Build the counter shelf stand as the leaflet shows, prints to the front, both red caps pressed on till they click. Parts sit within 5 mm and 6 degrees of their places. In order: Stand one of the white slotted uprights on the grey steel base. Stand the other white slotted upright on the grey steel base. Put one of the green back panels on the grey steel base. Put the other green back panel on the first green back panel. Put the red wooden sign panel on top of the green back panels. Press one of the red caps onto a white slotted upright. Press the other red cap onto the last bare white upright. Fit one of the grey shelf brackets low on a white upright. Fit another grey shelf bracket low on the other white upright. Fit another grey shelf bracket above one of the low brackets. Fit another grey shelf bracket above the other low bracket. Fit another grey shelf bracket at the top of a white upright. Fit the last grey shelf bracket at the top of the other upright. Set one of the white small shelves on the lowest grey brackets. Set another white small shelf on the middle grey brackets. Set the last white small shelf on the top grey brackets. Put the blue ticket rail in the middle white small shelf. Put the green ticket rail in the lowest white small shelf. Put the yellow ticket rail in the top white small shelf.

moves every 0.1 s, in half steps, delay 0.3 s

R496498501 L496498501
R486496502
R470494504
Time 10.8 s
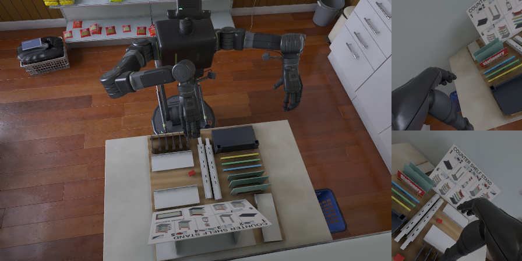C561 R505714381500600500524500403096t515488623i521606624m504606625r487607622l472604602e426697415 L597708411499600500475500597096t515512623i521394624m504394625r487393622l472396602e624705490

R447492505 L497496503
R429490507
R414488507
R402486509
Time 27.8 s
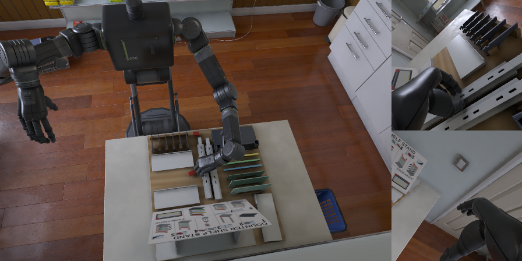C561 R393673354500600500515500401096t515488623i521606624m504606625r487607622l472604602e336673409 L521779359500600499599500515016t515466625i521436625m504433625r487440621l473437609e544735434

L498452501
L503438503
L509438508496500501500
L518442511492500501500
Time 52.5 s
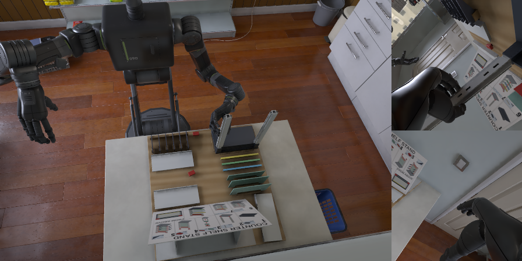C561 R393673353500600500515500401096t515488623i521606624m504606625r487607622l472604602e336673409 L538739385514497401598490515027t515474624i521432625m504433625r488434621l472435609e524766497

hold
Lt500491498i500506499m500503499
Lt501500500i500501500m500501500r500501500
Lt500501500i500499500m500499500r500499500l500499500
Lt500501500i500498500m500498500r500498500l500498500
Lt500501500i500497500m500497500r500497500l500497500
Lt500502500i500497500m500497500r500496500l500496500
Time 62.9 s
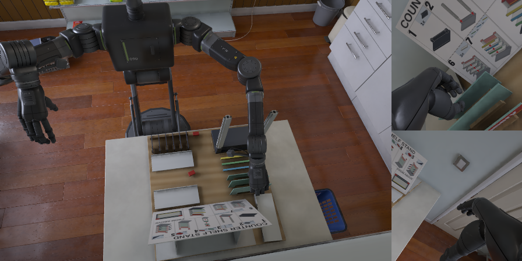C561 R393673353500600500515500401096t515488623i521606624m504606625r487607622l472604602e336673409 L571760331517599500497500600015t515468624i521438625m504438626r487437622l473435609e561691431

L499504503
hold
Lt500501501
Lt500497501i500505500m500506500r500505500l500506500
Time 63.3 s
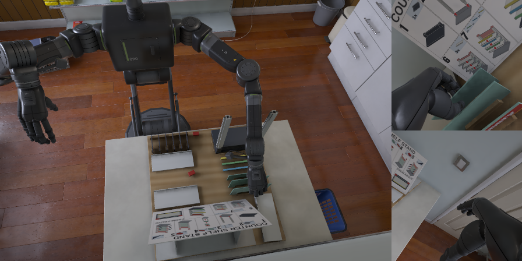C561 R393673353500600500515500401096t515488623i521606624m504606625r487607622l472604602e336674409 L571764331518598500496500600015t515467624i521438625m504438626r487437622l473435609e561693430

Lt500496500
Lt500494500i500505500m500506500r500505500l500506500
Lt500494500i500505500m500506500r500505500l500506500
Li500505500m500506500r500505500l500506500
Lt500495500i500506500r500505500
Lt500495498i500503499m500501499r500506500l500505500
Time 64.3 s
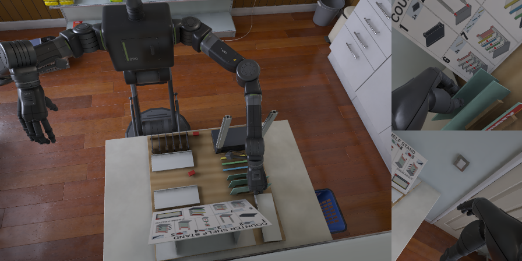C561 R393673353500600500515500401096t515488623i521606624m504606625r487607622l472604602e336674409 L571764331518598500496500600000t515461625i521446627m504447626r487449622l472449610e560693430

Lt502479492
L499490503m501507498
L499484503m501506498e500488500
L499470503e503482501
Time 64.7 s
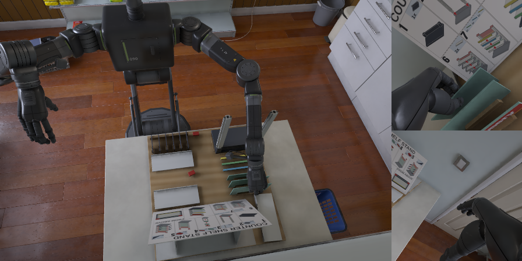C561 R393673353500600500515500401096t515488623i521606624m504606625r487607622l472604602e336674409 L571764331518598500497500600000t516459624i521446625m503448625r487450622l473451609e560694430

L499460503e503480503
L499450503e504476507
L501444502
L499444504498500501500
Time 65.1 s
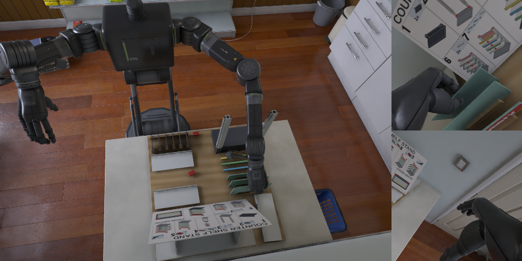C561 R393673353500600500515500401096t515488623i521606624m504606625r487607622l472604602e336673409 L571761331518598500497500600000t516460625i521446626m504448626r487450622l473451609e561691431

L498444507496500501500
L497432511491502499500
L497416518487504498500
L497400528482504497500e535460554
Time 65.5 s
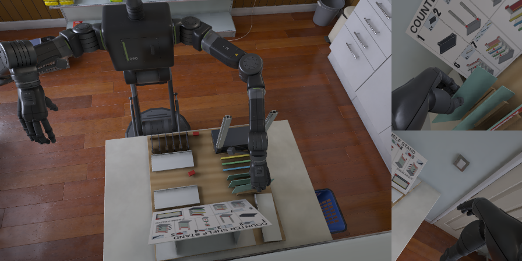C561 R393673353500600500515500401096t515488623i521606624m504606625r487607622l472604602e336673409 L571750332518598499497501600000t516459624i521446626m504448625r488451622l473451609e563686433

L497394541480504496500e539462567
L497396556478504497500e542468583
L497402566478502497500
L496410577479502499500t500479491i499514494r500502499
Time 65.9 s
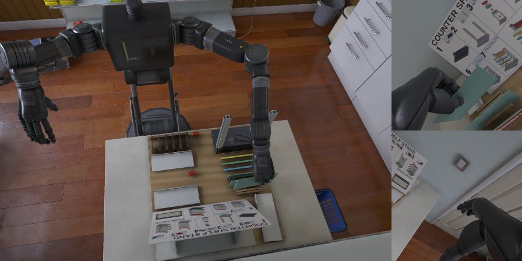C561 R393673353500600500515500401096t515488623i521606624m504606625r487607622l472604602e336673409 L571733335519598489499511599000t516459624i521446626m504448625r488451622l473451609e570678444

L494416584480500498500
L494422590483498499500
L490426592485498499500
L489428594485498499500
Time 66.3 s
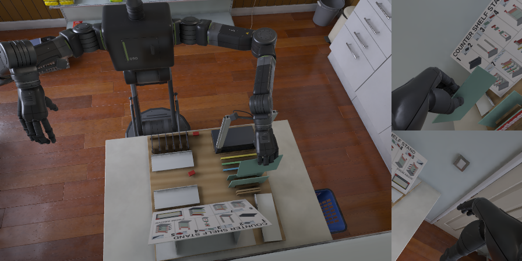C561 R393673353500600500515500401096t515488623i521606624m504606625r487607622l472604602e336673409 L570716346521595475501525597000t516459624i521446626m504448625r488451622l473451609e577676458

L485430595485498499500
L483434596485498499500
L481436595487498498500
L479442589489498497500
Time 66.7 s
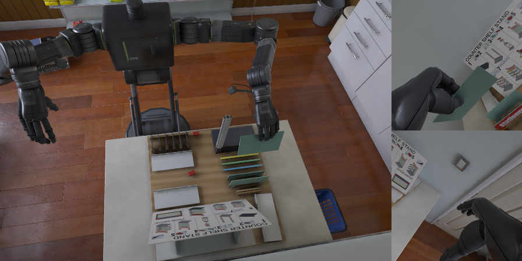C561 R393673353500600500515500401096t515488623i521606624m504606625r487607622l472604602e336673409 L569699366523590463500539592000t516459624i522446626m504448625r487451622l473451609e582681482

L476450582491498497500
L479464570491500499500
L481476559494500500500
L487490544497500499500e492526528
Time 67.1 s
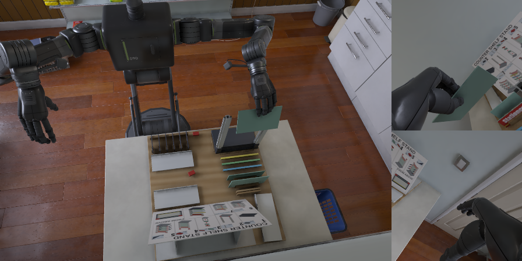C561 R393673353500600500515500401096t515488623i521606624m504606625r487607622l472604602e336673409 L565687384525585454499548588000t516459624i522446626m504448625r487451622l473451609e581688496

L490500528499500498500e496522518
L496504514500500500500
hold
hold
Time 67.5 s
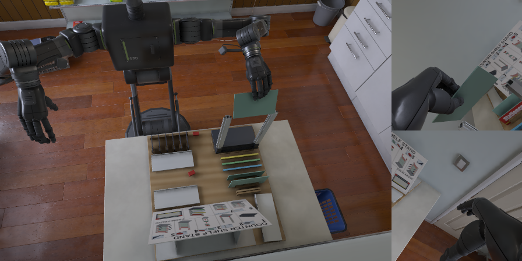C561 R393673354500600500515500401096t515488623i521606624m504606625r487607622l472604602e336673409 L562683395526583450499552586000t516459624i522446626m504448625r487451622l473451609e580693503

hold
hold
hold
hold
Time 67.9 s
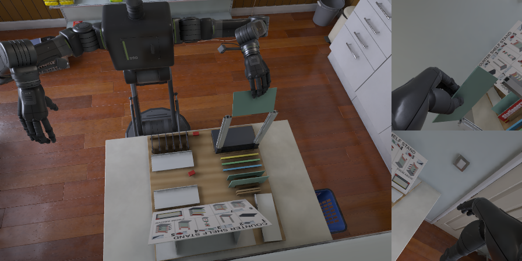C561 R393673353500600500515500401096t515488623i521606624m504606625r487607622l472604602e336673409 L562683396526583450499552586000t516459624i522446626m504448625r487451622l473451609e580693503

hold
L497500499
Lt499479491
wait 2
L497496499499502496500
L496496495499508490500
L494498496499508490500
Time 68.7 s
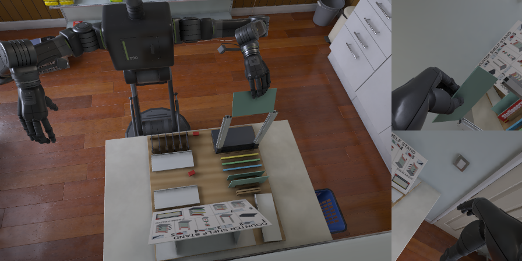C561 R393673353500600500515500401096t515488623i521606624m504606625r487607622l472604602e336673409 L562684396526583450499552586000t516459624i522446626m504448625r487451622l473451609e580693503

L496504501500504494500
L496506506
L496506506
L494506506
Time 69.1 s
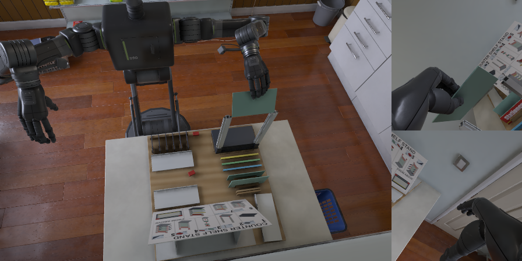C561 R393673353500600500515500401096t515488623i521606624m504606625r487607622l472604602e336673409 L561684395528581449505552585000t516459624i522446626m504448625r487451622l473451609e580693503

L493506504
L495504504
L494502502
L496502501
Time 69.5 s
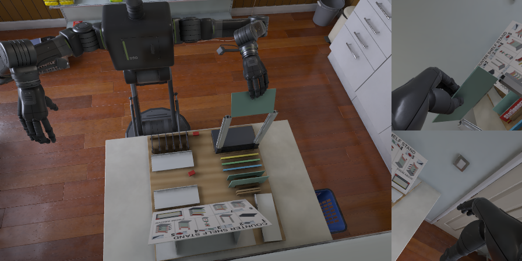C561 R393673354500600500515500401096t515488623i521606624m504606625r487607622l472604602e336673409 L560685397528581449506552585000t516459624i522446626m504448625r487451622l473451609e580694505

L499498496507500502500
L501494491514500504500
L501492485518500504500
L501492485520500502500
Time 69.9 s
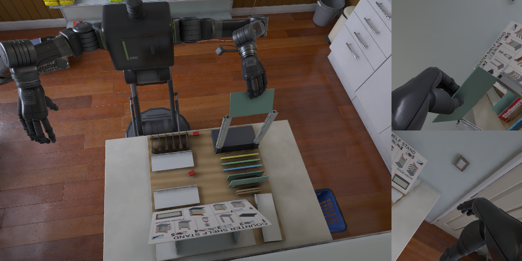C561 R393673354500600500515500401096t515488623i521606624m504606625r487607622l472604602e336673409 L560686397528581449506552585000t516459624i522446626m504448625r487451622l473451609e580694505

L501492485518500503500i498515494
L501492485518500503500
L501494485518500503500
L502494487518500503500
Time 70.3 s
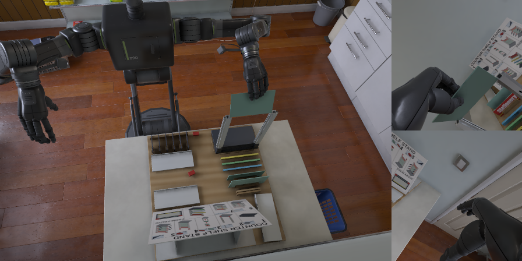C561 R393673353500600500515500401096t515488623i521606624m504606625r487607622l472604602e336673409 L560685395526588459505541591000t516459624i521446626m504448625r487451622l473451609e581688498

L500494487518500503500
L500494487518500503500
L499496485518500503500
L501496485518498503500
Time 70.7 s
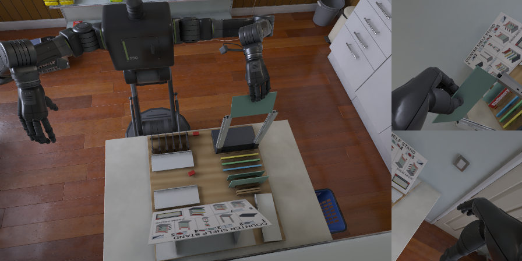C561 R393673353500600500515500401096t515488623i521606624m504606625r487607622l472604602e336673409 L561685392524593471504529596000t515459624i520446626m504448626r487451622l473451609e582682491

L501498485518498503500
L502498487518500503500
L502500487515500501500
L502502487515500501500
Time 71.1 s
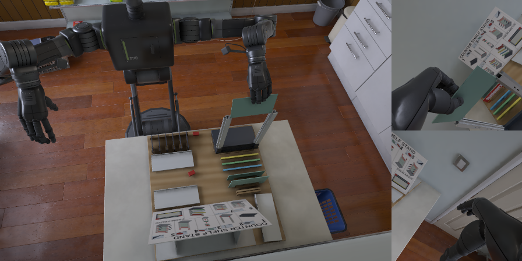C561 R393673353500600500515500401096t515488623i521606624m504606625r487607622l472604602e336673409 L561684390522596483503517599000t515459624i520446626m504448626r487451622l473451609e581677484

L500502487515500501500
L501502489513500502500
L500500494509500501500
Lt499480492
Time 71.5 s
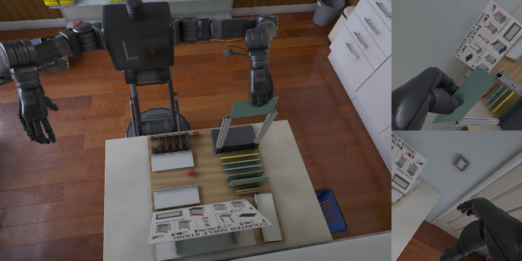C561 R393673353500600500515500401096t515488623i521606624m504606625r487607622l472604602e336673409 L562685387521598494503505600000t515459624i520446626m504448626r487451622l473451609e580673478

hold
hold
hold
L499518503498500501500
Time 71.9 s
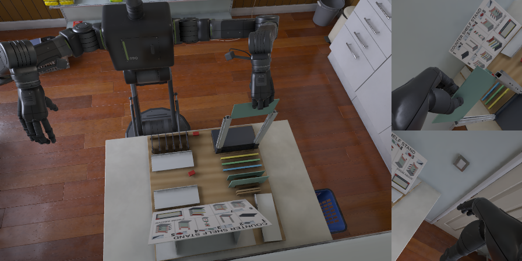C561 R393673353500600500515500401096t515488623i521606624m504606625r487607622l472604602e336673409 L562686386520598500503500600000t515459624i520446626m504448626r487451622l473451609e580672476

L499542503499502503500
L499568503
L499582503
L499594503
